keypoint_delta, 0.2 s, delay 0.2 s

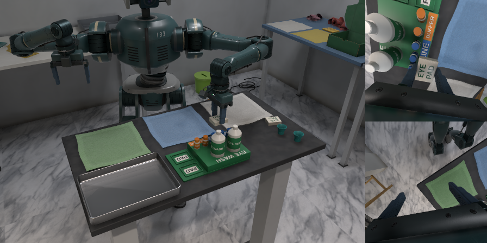R -445 549 1172, 1 100 1, 100 -1 8, 110. L 133 660 1061, 1 100 1, -45 0 89, 44. Base. Camera 1575, 0 54 84, 100 1 0

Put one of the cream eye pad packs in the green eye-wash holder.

R500500500 L436500468503500495498500503
